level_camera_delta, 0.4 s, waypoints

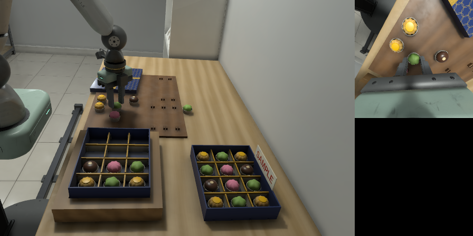R -172 482 859, 0 100 0, 64 0 77, 33. Base. Camera 528, 4 52 85, 100 -8 0

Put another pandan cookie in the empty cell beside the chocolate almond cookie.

R500450490500500500499 B500500500
